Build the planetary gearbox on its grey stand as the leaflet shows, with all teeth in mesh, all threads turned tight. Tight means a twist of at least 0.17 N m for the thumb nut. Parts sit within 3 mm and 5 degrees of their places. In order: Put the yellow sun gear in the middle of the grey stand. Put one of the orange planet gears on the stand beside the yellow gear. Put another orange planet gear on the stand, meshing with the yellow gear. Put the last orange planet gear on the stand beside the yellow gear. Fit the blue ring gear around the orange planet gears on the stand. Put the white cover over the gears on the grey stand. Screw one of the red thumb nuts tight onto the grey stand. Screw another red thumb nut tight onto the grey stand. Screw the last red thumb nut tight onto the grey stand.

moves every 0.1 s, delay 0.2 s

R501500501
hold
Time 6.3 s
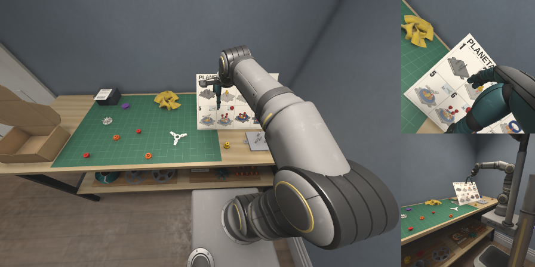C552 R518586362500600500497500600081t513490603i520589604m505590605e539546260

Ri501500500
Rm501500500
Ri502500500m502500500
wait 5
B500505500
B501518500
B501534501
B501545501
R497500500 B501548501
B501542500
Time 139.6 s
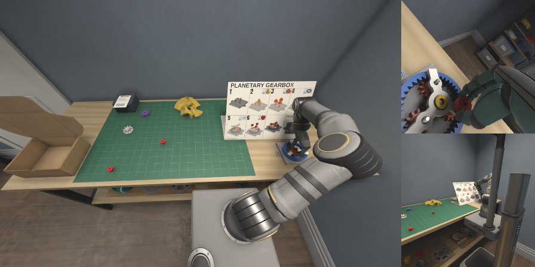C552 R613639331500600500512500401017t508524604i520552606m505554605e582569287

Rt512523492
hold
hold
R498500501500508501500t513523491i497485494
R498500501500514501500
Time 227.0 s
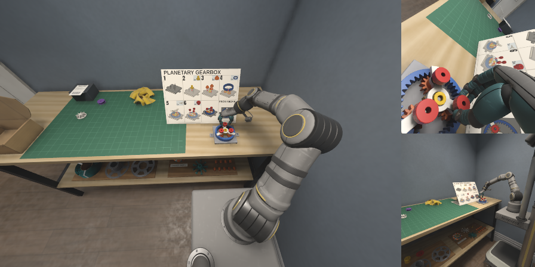C552 R535638373500600500411500546019t512522605i520554605m505553605e560557293

R500500499500560500500
R499499499501548500500
R499500499501538500500
R499500499500533500500
R498500499500532500500i500494498m500494498
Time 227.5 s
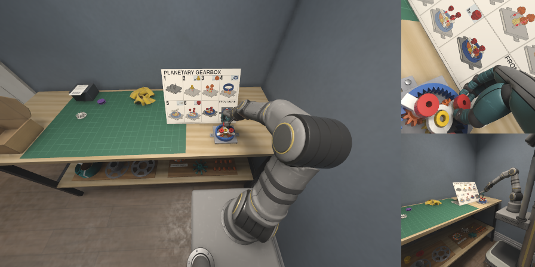C552 R535638373500600500476500597018t512524604i520555606m505554605e545549282

R498500500500532500500
R498499500500532499500
R498499500500531499500
R499499500500536498500t505509497m499492497
R499499501500547499500
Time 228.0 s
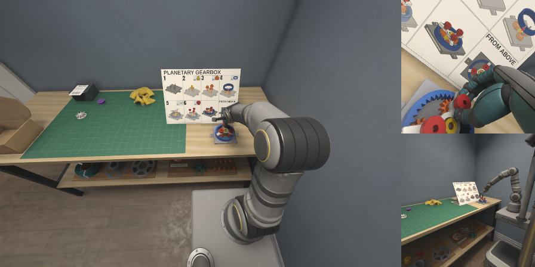C552 R535638373499600500525501597018t512524604i521555605m506555605e535548281

R499499501500558498500
R499499501500565498500
R499499501500567498500t503510498i498493498m500494498
R498499501500567499500
R498499501499559499500
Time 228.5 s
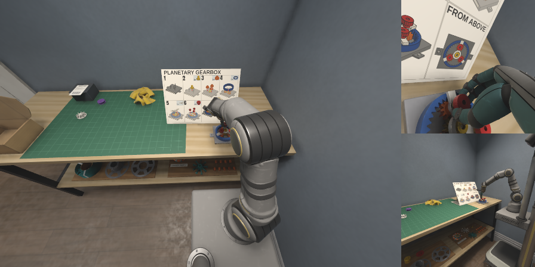C552 R535638373499600500589501545018t514523604i520554605m505553605e525553290

R498499500499539499500
R498499500499519499500t501507498i500496499m500497499
R499499501499507499500t500501500i500499500m500499500
R499499501499494499500t500499500i500501500m500501500
R500499501500471499500t500498500m500501500
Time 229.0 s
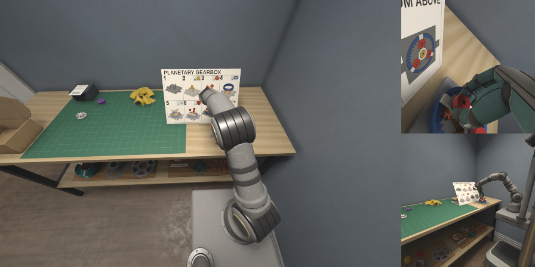C552 R535638373500600500600501490019t514523604i520555605m505554605e519561300

R500499501500450500500t500497500i500502500m500502500
R500499500500437500500t500497500i500502500m500502500
R500500500500433500500t500497500i500503500m500503499
R500500499500432500500
R499500499500437500500t500499500m500503500
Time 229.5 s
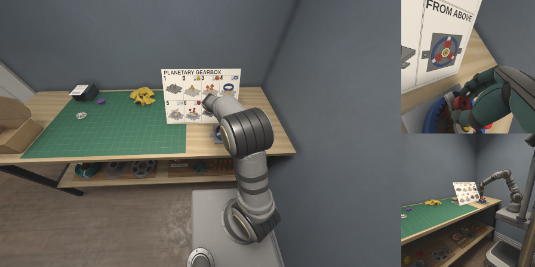C552 R535638373500600500583500556026t513519605i520558605m505557605e526552289

R500499500500448500500
R500499501500459501500
R501499501500466501500t499500500
R501499501501468500500
R501500501501468500500
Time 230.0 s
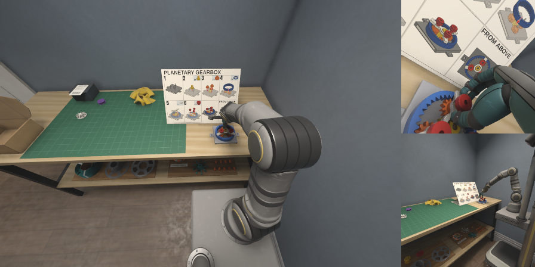C552 R535639372500600499520501598029t513518604i520560605m505560605e536548281

R501500501501468500500
R501500501500468500500
R501499501500468500500
R500499501500458500500
R500499501500446501500e539515520
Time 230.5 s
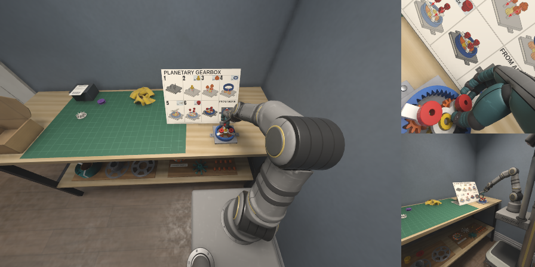C552 R535639373501600499473501596029t513518604i520560605m505560605e545549283

R501499502501437501500
R502499501501433501500
R502499500500432501500
R502500500500432500500
R501501500500433500500
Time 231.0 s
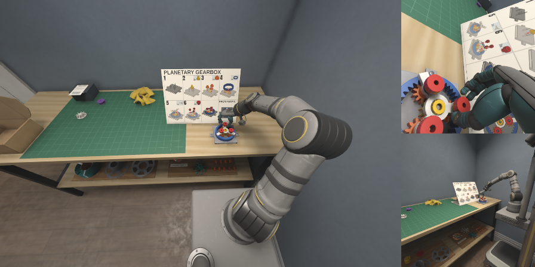C552 R534638373500600500407500537029t513518604i520560605m505560605e561558295

R501501500500433500500
R501501499499433500500
R501500500499433499500
R500500500500433499500
R500500500500435499500t500502500i500498500m501498500
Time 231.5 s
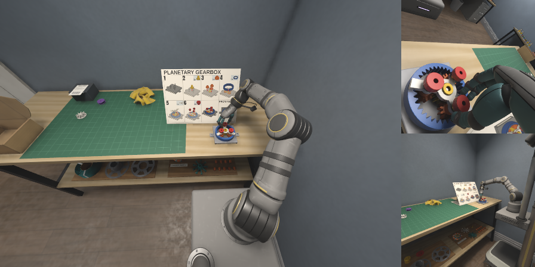C552 R535638373499600501421500439029t513518604i520560605m505560605e561578314

R500499499499451499500t500505500i500495500m501495500
R500499499499472499500t500505500i500495500
Rt500505500i500495500m500495500
Rt500499500i500494500m500495500
Rt500502500i500499500m500499500
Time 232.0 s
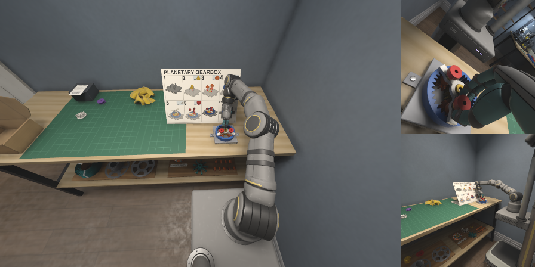C552 R535638373500600500474500404021t513522605i520555606m506556605e551586322

Rt501507499i499498499m500498499
Rt501512497i499497498m499497498
Rt501514496i499494498m499495497
R500499500500502500500t502520493i499490497m499491496
R500499500500506500500t502523491i498488496m500489495
R500499499500523500500
R500499499501544500500t503523491i498487496m500489496
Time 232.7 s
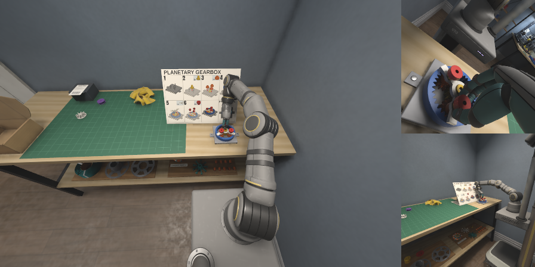C552 R535638373500600500472500404018t513524604i520554605m505554605e551586322

R500499499500560500500
R500499500500567501500
R500499500500568501500
R500499500500569501500
R500499499500568500500
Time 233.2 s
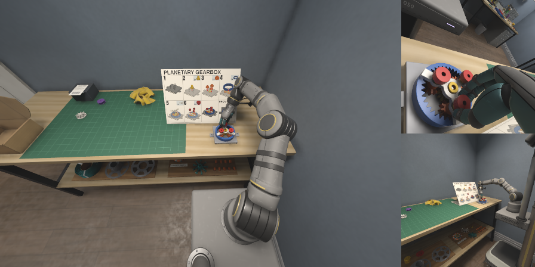C552 R535638373500600500415500447017t512523604i521553605m506553605e563574311

R500499499500568500500
R500499500500568500500
R500499500500568500500
R500499499500567500500t505525491i497489496
R500500499500566500500
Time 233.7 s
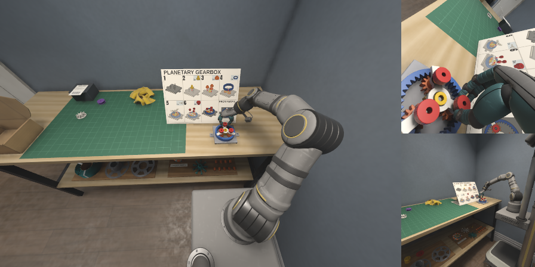C552 R535638373500600500412500547017t511523604i521552605m506553605e559556291

R501500499500557500500
R500499499501546500500
R500499500501537500500
R499500500500533500500
R499500500500532499500
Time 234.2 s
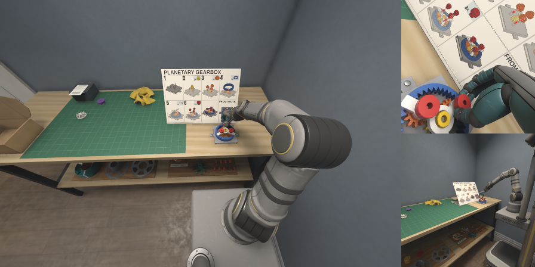C552 R535639373500600499480500598017t512524604i520554605m506554605e543549282

R499500500500532499500
R499499500500533499500
R499499500500534499500
R500499501499542498500
R500499501499553498500t505522492i498486495m499487495
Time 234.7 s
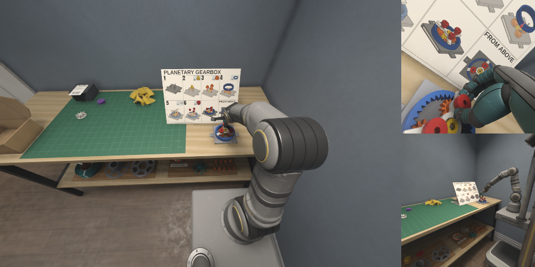C552 R535639372498600500530501595017t512525604i520554606m506555605e534549281

R500499501500562498500
R500499501500567498500
R500499500500563498500
R500499500499554499500
R500499499499538499500
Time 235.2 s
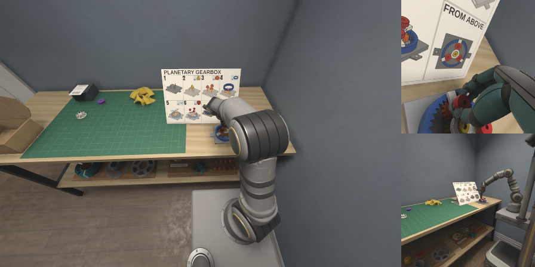C552 R535638373499600500592501540017t512524604i521553605m505554605e523555293

Rt508523491
R500499499500508500500
R500499498500502500500
Rt511523491m499487494
R500499499
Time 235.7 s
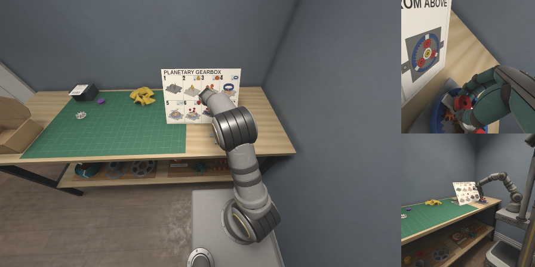C552 R535638373500600500600500497016t509525604i521553605m505555606e520560299

R500499499500507500500
R500499500500518500500
R500499500500520500500
R500499500499514500500
Rt512523491i496486495
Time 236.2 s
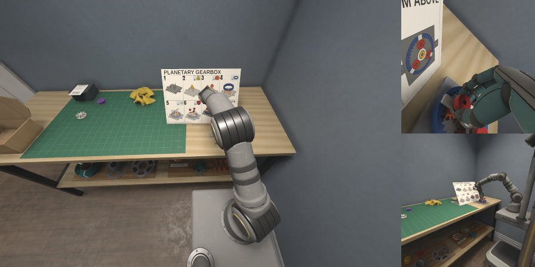C552 R535639373500600500598500482016t509525604i521553605m505554605e519563302

hold
hold
Rt510516495i497490497m500491497
R500499499500499500500t503505499i499497499m500497499
Rt500499500i501500500m500501500
Rt500499500i500501500m500501500
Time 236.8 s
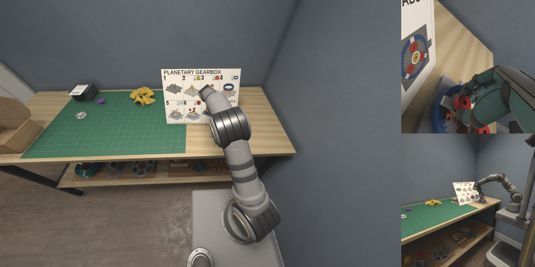C552 R535638373500600500597500477017t509525604i521554605m505554606e519564303

R500499500500499500500t501498500i500501500m500502500
R501498500500498500500t501498500i499502500m500502500
R501489500500495500500t501495500i499505500m500505500
R501479499500490500500t502498500i499503499m500502499
R501471497500477500500t502493500i499507499m500507499
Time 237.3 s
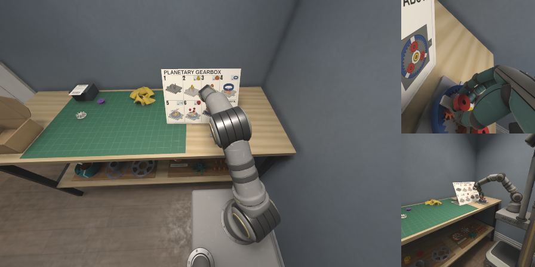C552 R535637373500600500598500480024t509521604i521558606m505558606e519563303

R501467495500464500500t502489500i499510500m500511500
R501466492500455500500t502488500i500512500m501512500
R501466490500451500500
R501467489500451500500i500504500
R501467488500452500500m500501500
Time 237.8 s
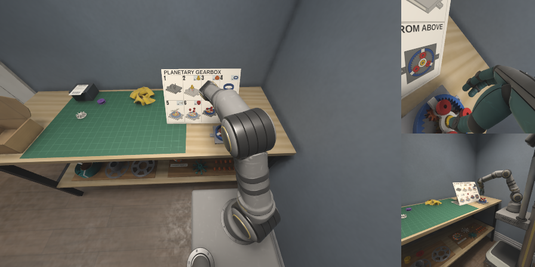C552 R535624370500600500595500531050t512509604i520571605m505571605e527552287

R501470488500455500500
R501474489500461500500
R501483493500474500500
R501491497
hold
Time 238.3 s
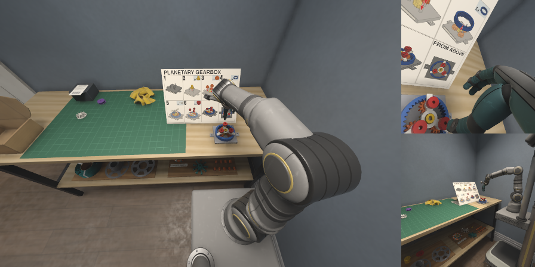C552 R535611365500600500558500582052t512507604i520572605m505572605e539546268

hold
hold
hold
hold
hold
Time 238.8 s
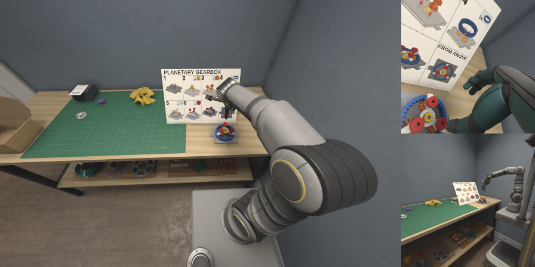C552 R535611365500600500555500583052t512507604i520572605m505572605e540546267

hold
hold
hold
hold
hold
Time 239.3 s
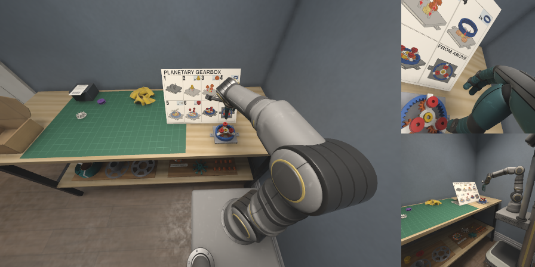C552 R535611365500600500555500583052t512507604i520572605m505572605e540546267

done
